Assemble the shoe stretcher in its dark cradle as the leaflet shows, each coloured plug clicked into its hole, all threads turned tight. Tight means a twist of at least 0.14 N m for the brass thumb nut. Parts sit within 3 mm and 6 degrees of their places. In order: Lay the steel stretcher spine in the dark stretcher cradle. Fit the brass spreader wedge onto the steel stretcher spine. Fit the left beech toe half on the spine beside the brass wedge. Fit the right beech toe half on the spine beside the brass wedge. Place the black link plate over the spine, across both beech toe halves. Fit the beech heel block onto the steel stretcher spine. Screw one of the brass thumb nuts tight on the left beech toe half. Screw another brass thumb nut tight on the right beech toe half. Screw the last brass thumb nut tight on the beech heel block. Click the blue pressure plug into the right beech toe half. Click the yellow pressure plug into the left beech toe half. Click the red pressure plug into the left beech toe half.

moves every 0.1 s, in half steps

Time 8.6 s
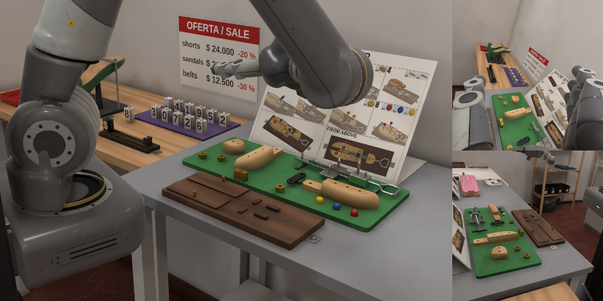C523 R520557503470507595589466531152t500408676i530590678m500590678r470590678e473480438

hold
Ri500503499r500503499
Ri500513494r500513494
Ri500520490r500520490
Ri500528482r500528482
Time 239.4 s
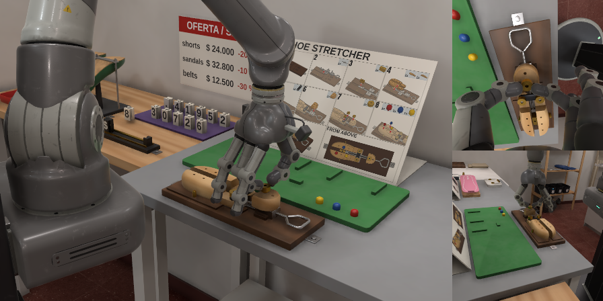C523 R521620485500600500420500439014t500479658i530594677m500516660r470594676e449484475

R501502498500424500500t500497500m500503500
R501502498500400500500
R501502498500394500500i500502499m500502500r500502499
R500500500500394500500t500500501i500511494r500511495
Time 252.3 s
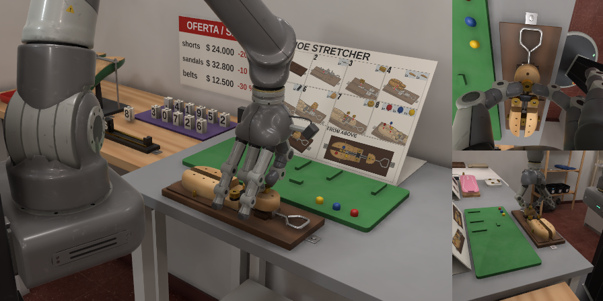C523 R521621485500600500429501429014t500480658i530609669m500517660r470609669e451483472

Rt500499500i500500499m500499500
R498504499499476502500t500498500i500501500m500502500
R498502499499430502500t500497500m500503500
R501502498500402500500t500498500
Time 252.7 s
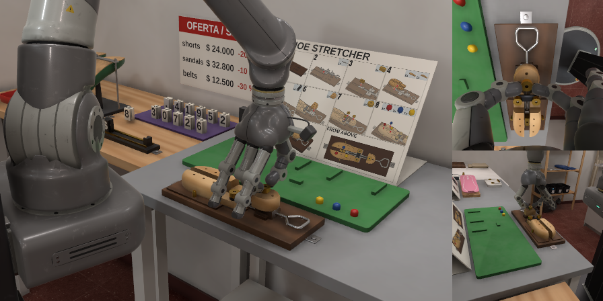C523 R521621485500600500438500422017t500478658i530611668m500518660r470608669e452482471

R501500498500394500500
R501500498500392500500i500500499
R502500501500392500500i500501499
R502500501500394500500i500506495r500507496
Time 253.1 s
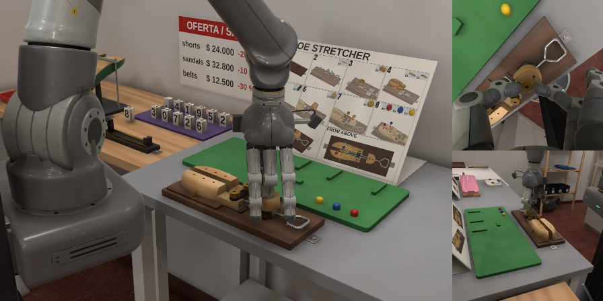C523 R521621484500600500516500401020t500477658i530609669m500520660r470608669e456480465

R502498501502394501500i500510492r500511492
R502498501502394501500i500511491r500512491
R503500499500394500500i500509493r500508493
R502500501500396500500i500506495r500509492
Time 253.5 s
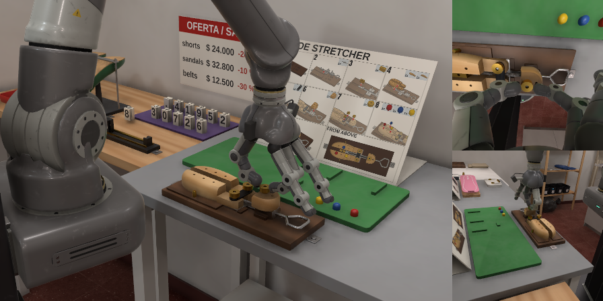C523 R522621485500600500583500444020t500477658i530621660m500520660r470618663e459480460

R501500503500398500500i500504497r500505496
R500500500500398500500r500505496
R500500500500398500500r500504496
R499500502500400500500r500502498
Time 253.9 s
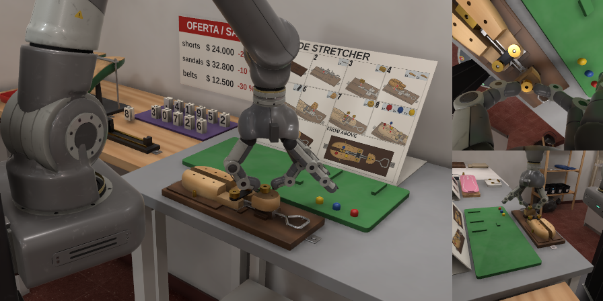C523 R522621485500600500598500520020t500477658i530625657m500520660r470623659e461479457

R499500502500400500500r500502498
R500500500500398500500r500504496
R500500500499400502500r500504496
R499500502499412502500t500505500m500496500r500503497
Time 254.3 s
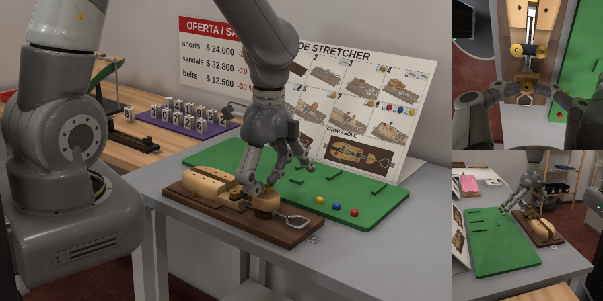C523 R522621485500600500556500583020t500477658i530625657m500520660r470622659e462479455

R499500502500454500500
R500498500500502500500t500501500m500496501
R500500500500554500500t500500499m500499499r500503497
R503502499500590500500t500502498i500496504m500496497r500501499e492502514
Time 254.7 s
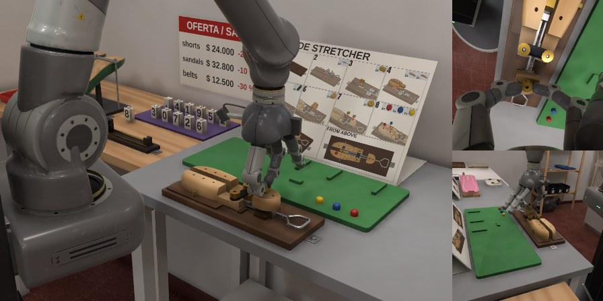C523 R521621485500600500553500585016t500479658i530625657m500518661r470621660e462479454

R501500498500602500500i500493506r500498501
R499500497500602500500t500503499i500493506m500496498r500497502
R499500497500602500500i500494505r500498502
R499502497500602500500i500494504m500496499r500500499
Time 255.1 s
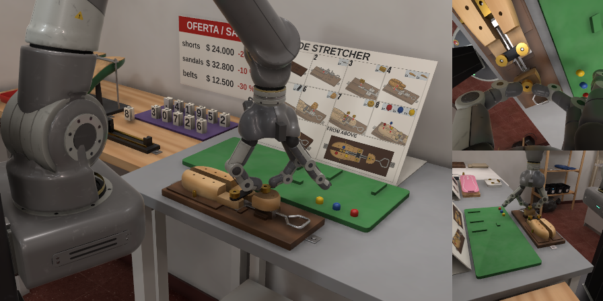C523 R522621485500600500597500522015t500479657i530618663m500517659r470614666e460479457

R501502498500602500500r500502499
R499502497500600500500i500496503
R499502497500602500500i500495504
R499502497500606500500e487502520
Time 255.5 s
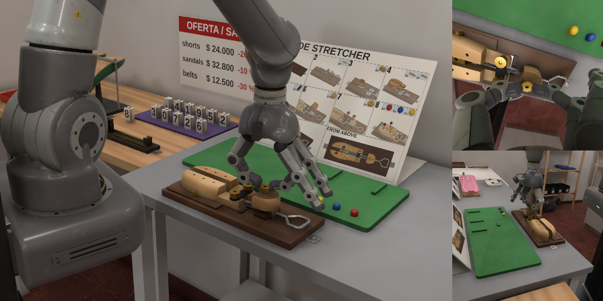C523 R522621485500600500585500447014t500479657i530613667m500517659r470615665e459480460

R498502499500606500500i500497502r500499500
R497502498498606499500i500501499r500498501
R497502498500606500500r500497502
R497502498500606500500i500499500r500494504
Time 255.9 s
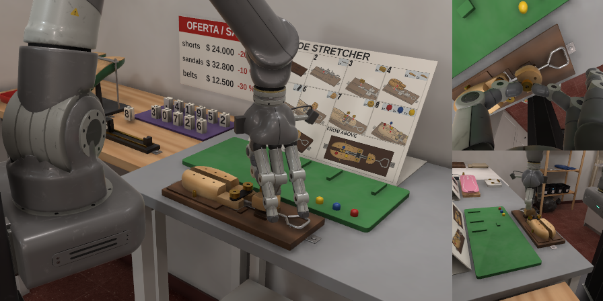C523 R522621485500600500519500402014t500479657i530611668m500517659r470613666e456480464

R496502500500606500500
R496502500500606500500i500497502
R497502501499606502500i500497502r500497501
R497502501499602502500
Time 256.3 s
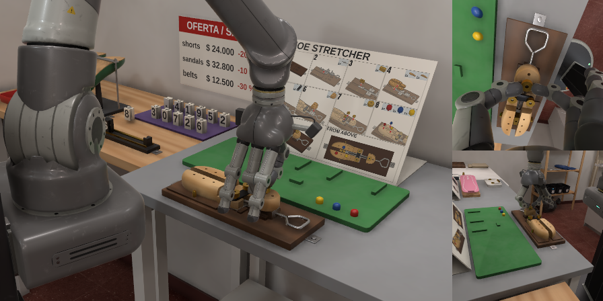C523 R521621484500600500441500419014t500479657i530608670m500517659r470608670e453482470

R497502501500566500500
R497502501500524500500
hold
hold
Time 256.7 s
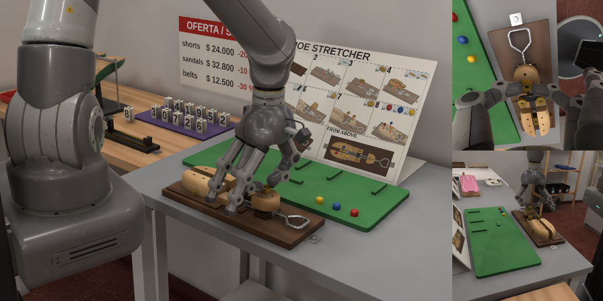C523 R521621485500600500419500441014t500479657i530606670m500517659r470606670e451483473

R498502499500496500500t500501499m500498499
R498502499500488500500t500501500m500499500
R498502499498452499500t500499500m500501500
R499502497498414499500t500498500m500503500
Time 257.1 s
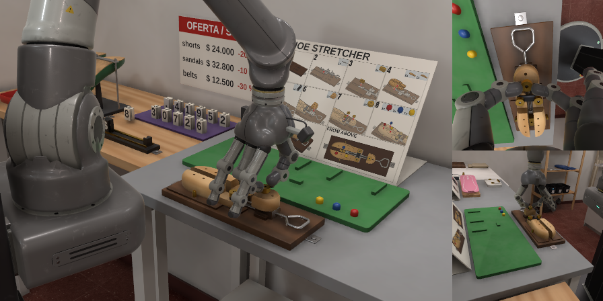C523 R521621484500600500430500428014t500479657i530606671m500516659r470606670e451482471

R501500498500398500500
R500500500502394501500m500502500
R500500500500392500500t500499500
R503500499500392500500i500503498m500501500r500503498
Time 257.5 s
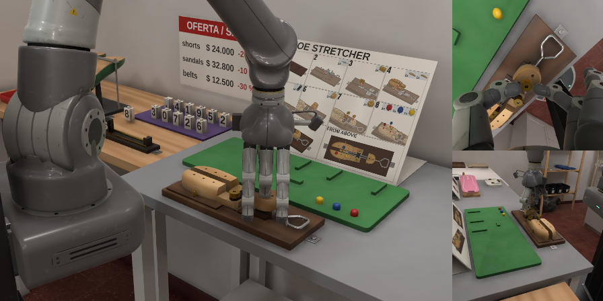C523 R521621484500600500503500400019t500477657i530606671m500519659r470606670e455480464

R502500501500394500500t500500501i500510493r500510494
R502500501500394500500i500514490m500501501r500514491
R502500501500394500500i500512491r500512492
R502498501500394500500i500509493r500508494
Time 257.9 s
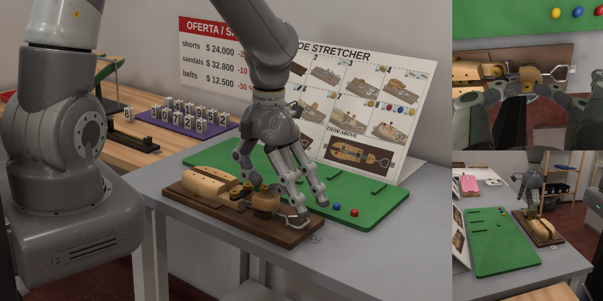C523 R522621484500600500576500435020t500477658i530618662m500520660r470619662e458480460

R502498501500396500500r500504496
R500500500499398502500i500504497
R500500500499400502500r500502498
R501500503500400500500r500503497
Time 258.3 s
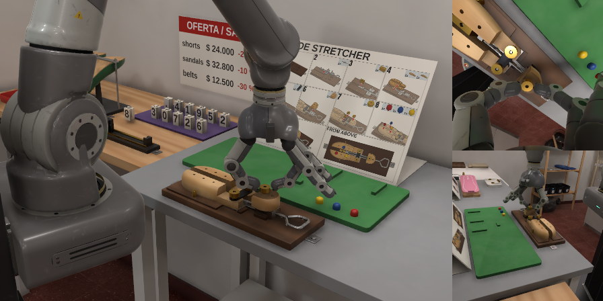C523 R522621485500600500600500508020t500477658i530624657m500520660r470619662e460479457

R501500503500398500500r500503497
R500500500500398500500r500503497
R500500500502400501500r500503497
R497500501500400500500t500501500m500499500r500506494
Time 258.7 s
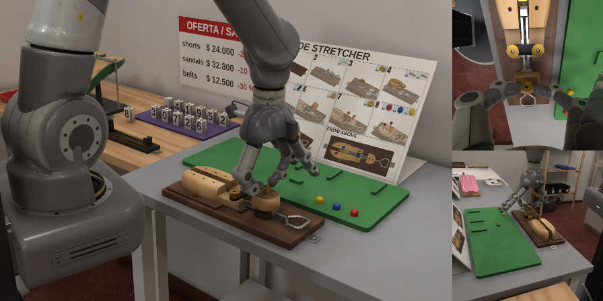C523 R522621485500600500565500576020t500477658i530624657m500520660r470618662e462479454

R497500501500428500500t500505500m500495500
hold
R503500499500524500500t500501499m500499499r500506495
R503500499500570500500t500501498i500499501m500497498r500504496
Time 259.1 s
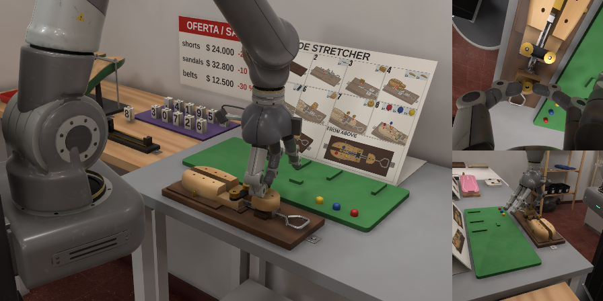C523 R521621485500600500545500589016t500479659i530624657m500518661r470620662e462479454

R502500501500596500500t500502498i500496503m500496497r500501499e494502517
R500500500500602500500t500503498i500494505m500496498r500496503
R501500498500602500500i500494505r500492506
R501502498500602500500t500503499i500492506m500497499r500492506
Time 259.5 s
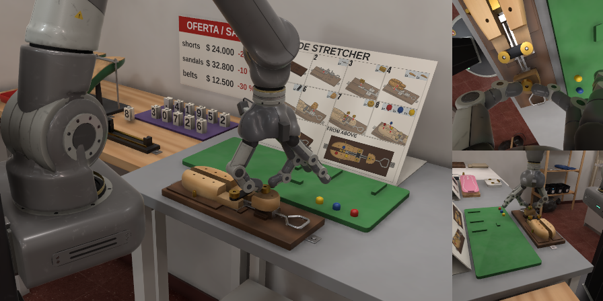C523 R522621485500600500594500534014t500479657i530619662m500517659r470618662e461479457

R501502498500602500500t500504499i500492506m500496499r500492506
R501500498500602500500t500504498i500492506m500495498r500492505
R499502497500602500500t500505498i500492505m500494498r500492505
R499502497500600500500i500492505r500492505
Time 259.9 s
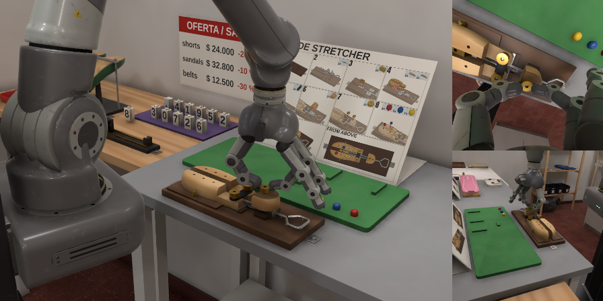C523 R522621485500600500591500457014t500479658i530610668m500516659r470608669e459479459

R499502497500602500500i500493504r500492505
R498502499500604500500i500493504r500492505
R498502499500606500500i500494503m500493497r500493504e485506524
R498502499500606500500i500494503
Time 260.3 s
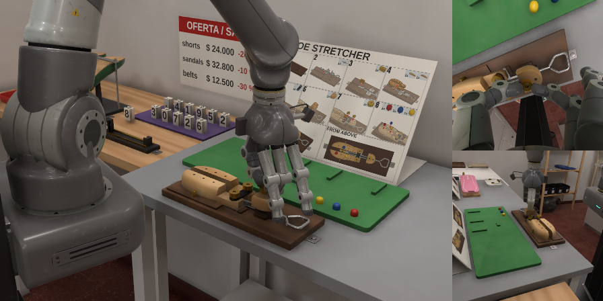C523 R521621484500600500533500405014t500479658i530602673m500516659r470600674e457480463

R498502499500606500500
R498502499500606500500i500495502
R498502499499608502500
R498502499499606502500
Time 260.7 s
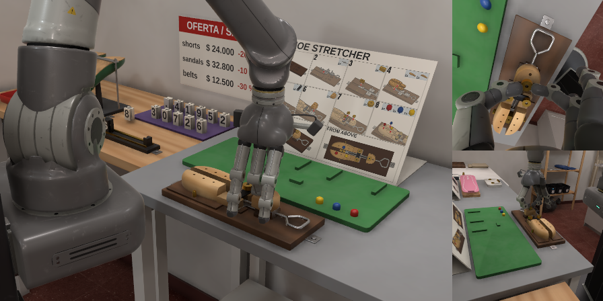C523 R521621484500600500453500412014t500479658i530596676m500516659r470598675e453482468

R498502499498592499500t500504498m500496498r500499500
R498502499498550499500t500501500i500501500m500499500r500499500
R499502497500500500500t500499500i500502499m500501500r500501500
R499502497500446500500t500497500m500503500r500501500
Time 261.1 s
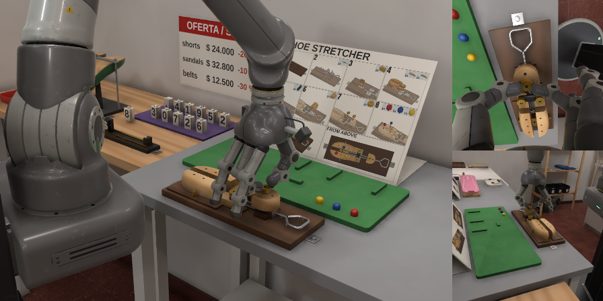C523 R521621485500600500423500437014t500479658i530596676m500516659r470597676e451483472

R501502498500408500500
R500500500499396502500
R500500500499394502500
R502500501500392500500
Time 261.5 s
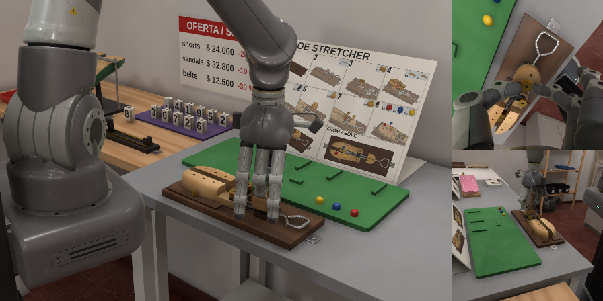C523 R521621484500600499487499401019t500477658i530597675m500519659r470598676e455481466

R503498499502392501500i500511494m500501500r500511494
R503498499502394501500t500501500i500519489r500519488
R502500501500396500500i500520488r500519487
R500500500500396500500i500517488m500501501r500515488
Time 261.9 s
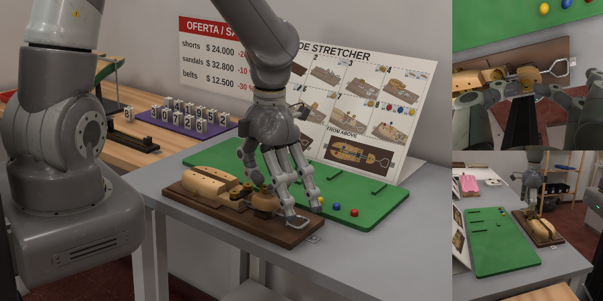C523 R522621484500600500564500423020t500477658i530613666m500520659r470613666e458480461

R502500501500398500500i500510492r500510492
R502500501500400500500i500506494r500507494
R501500503500398500500i500503497
R499500502500398500500i500502498
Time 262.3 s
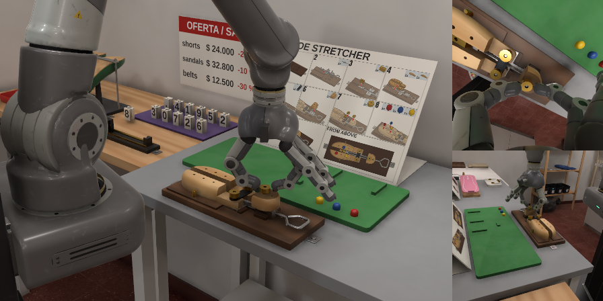C523 R522621485500600500600499491020t500477658i530623658m500520660r470623658e460479458

R500500500500400500500r500501499
R500500500499400502500r500501499
R499500502499400502500
R499500502502400501500i500501500
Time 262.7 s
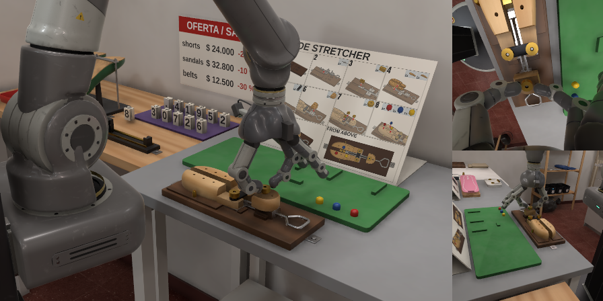C523 R522621485500600500577500563020t500477658i530624657m500520660r470624657e461479455

R500498500502400501500
R498498499500430500500
R500500500500472500500
hold
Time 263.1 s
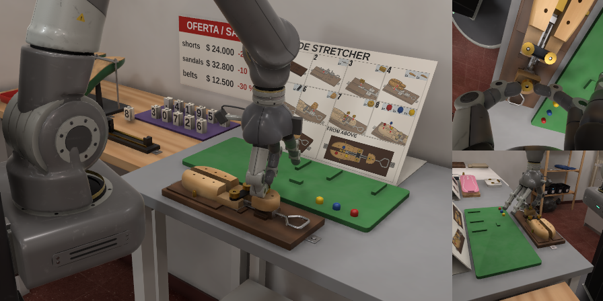C523 R521621485500600500536500593020t500477658i530625657m500520660r470624657e462479453

R500500500
Rt500502500m500498500
Rt500505500m500495500
R500500500500504500500m500495500
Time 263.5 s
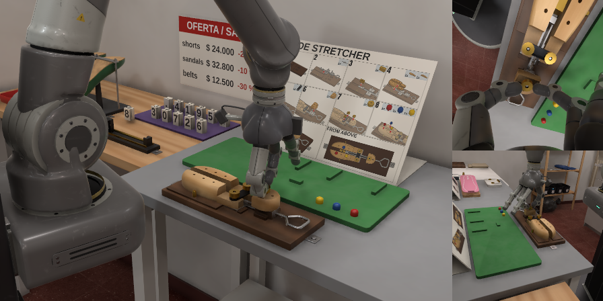C523 R521621485500600500537500593016t500479658i530625657m500518660r470624657e462479453

R500500500500534500500t500500499m500499499
R502500501500576500500t500501498i500498502m500497497r500498502
R502502501500598500500t500502498i500495504m500496497r500496504
R500502500500602500500t500503499i500493506m500496498r500494505e493502519
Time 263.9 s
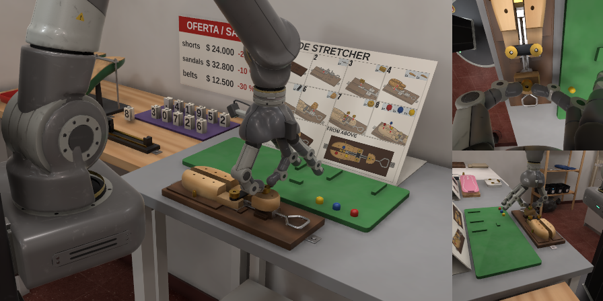C523 R522621485500600500581500558014t500479657i530622660m500516659r470622659e462479455

R500500500500600500500t500503499i500493506m500496499r500492506
R500500500500602500500t500503499i500492506r500492506
R501500498500602500500t500504498i500492506m500495498r500492506
R499500497500600500500t500505498m500494497r500492505
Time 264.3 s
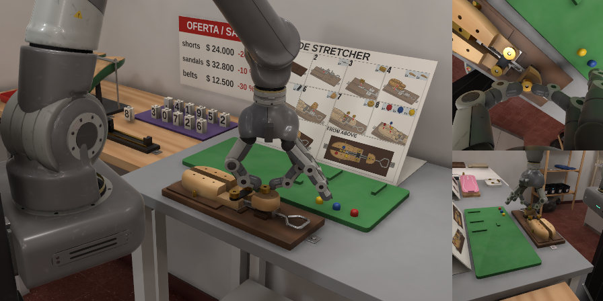C523 R522621485500600500599500484013t500480658i530613667m500516659r470613666e460479458

R499500497498600499500i500492505m500493497r500492505
R498500499500602500500i500493505r500492505
R498502499500602500500i500493504r500492505
R498502499500604500500i500495503r500492504
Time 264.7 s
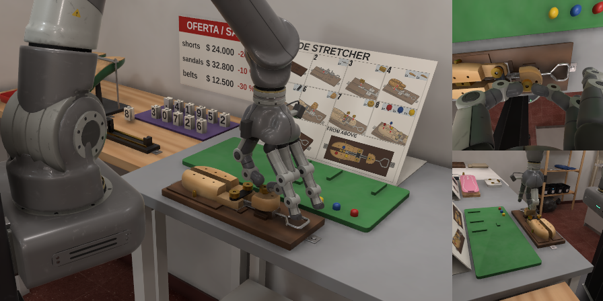C523 R522621485500600500558500419013t500480658i530605672m500516659r470603672e458480461

R498500499500606500500i500498501r500491504
R498500499500606500500i500497501r500493504
R498502499500606500500e485506528
R498502499500606500500
